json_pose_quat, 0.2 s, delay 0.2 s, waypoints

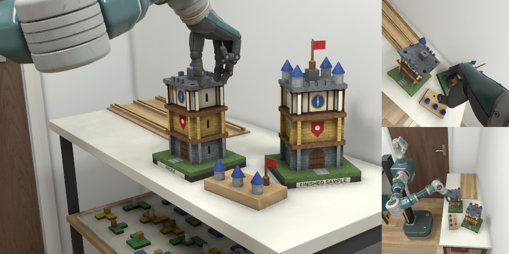R 515 -290 218, -1 0 -100, 97 23 -1, 38, tips 15 20 124, 24 73 125, 7 73 125, -10 40 66, -21 39 60. Base. Camera -111 -1160 438, 53 80 -28, 83 -56 -4
{"arm": {"position": [0.515, -0.290, 0.218], "rotation": [0.006, -0.622, -0.783, 0.002], "gripper": 0.038, "thumb": [0.015, 0.020, 0.124], "index": [0.024, 0.073, 0.125], "middle": [0.007, 0.073, 0.125], "ring": [-0.010, 0.040, 0.066], "little": [-0.021, 0.039, 0.060]}, "base": [0.000, 0.000, 0.000]}

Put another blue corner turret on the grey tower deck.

{"arm": {"position": [0.507, -0.312, 0.171], "rotation": [0.010, -0.636, -0.772, 0.002]}}
